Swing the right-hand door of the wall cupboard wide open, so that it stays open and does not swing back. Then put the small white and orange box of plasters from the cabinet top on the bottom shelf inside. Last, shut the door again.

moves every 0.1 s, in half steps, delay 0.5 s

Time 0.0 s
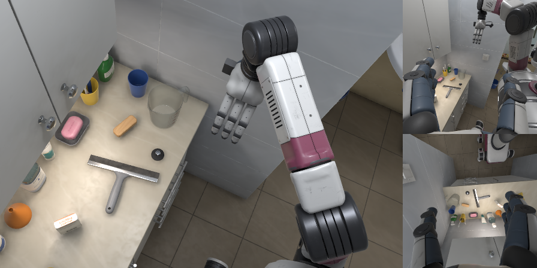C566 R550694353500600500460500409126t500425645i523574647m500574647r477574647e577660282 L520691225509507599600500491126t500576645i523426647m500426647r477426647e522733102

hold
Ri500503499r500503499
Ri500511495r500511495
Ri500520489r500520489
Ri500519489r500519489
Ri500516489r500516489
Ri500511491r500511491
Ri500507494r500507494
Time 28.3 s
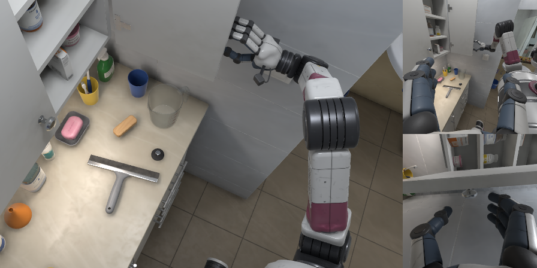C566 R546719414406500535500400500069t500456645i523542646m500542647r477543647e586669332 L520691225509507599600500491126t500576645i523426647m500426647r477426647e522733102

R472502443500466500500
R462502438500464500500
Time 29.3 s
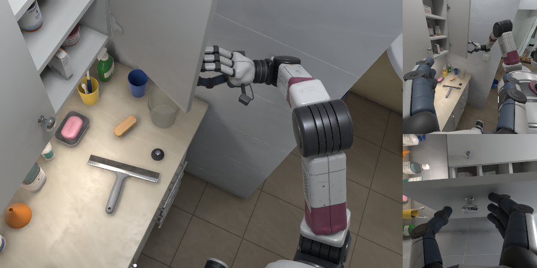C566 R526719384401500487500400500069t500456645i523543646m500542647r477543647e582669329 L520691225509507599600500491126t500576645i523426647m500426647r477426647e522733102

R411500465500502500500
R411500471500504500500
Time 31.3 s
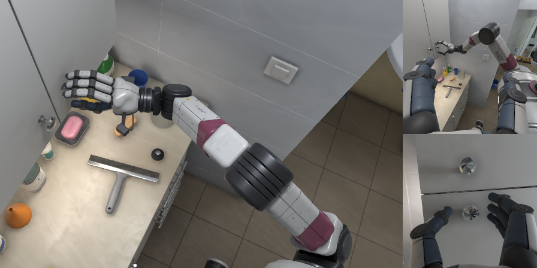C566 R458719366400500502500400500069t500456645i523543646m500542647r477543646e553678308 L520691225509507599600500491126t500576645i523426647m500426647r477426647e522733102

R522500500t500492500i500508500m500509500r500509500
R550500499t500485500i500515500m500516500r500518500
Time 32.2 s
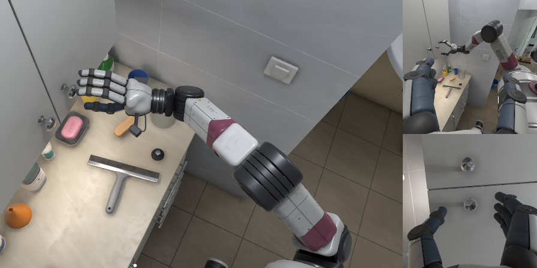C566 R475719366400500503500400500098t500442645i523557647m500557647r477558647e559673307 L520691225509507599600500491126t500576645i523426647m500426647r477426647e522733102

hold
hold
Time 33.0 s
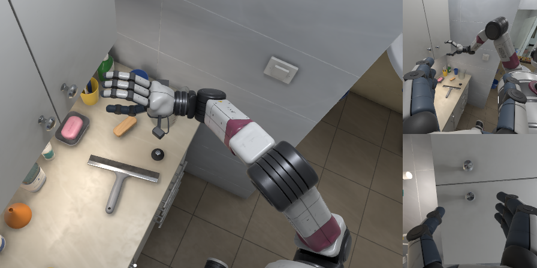C566 R480719366400500503500400500099t500441645i523558647m500558647r477558647e562670306 L520691225509507599600500491126t500576645i523426647m500426647r477426647e522733102

hold
hold
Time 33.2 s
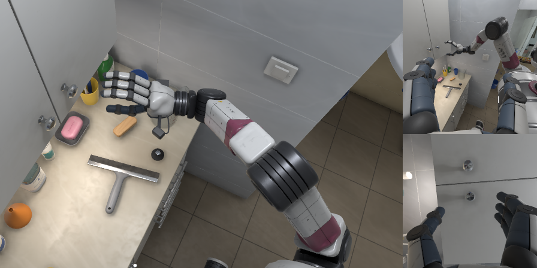C566 R480719366400500503500400500099t500441645i523558647m500558647r477558647e562670306 L520691225509507599600500491126t500576645i523426647m500426647r477426647e522733102

hold
hold
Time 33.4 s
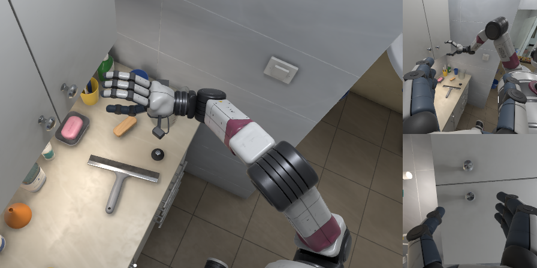C566 R480719366400500503500400500099t500441645i523558647m500558647r477558647e562670306 L520691225509507599600500491126t500576645i523426647m500426647r477426647e522733102

done
